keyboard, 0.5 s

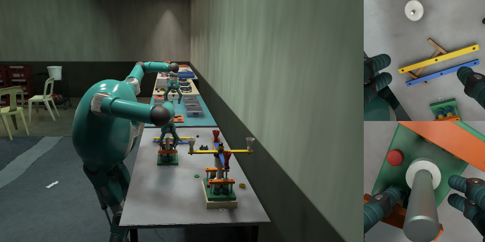R -73 618 1528, 1 100 -1, 83 0 56, 53, tips 0 -36 145, 12 34 147, -12 35 147. L -61 447 1966, -3 99 -10, 94 0 -34, 74, tips 0 46 146, 12 -45 146, -12 -45 146. Base. Camera 1506, 0 29 96, 100 -1 0

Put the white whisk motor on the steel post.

R> d25 r72 s69 i1 q17 l2 z7 L> a9 f102 w42 i6 e11 l2
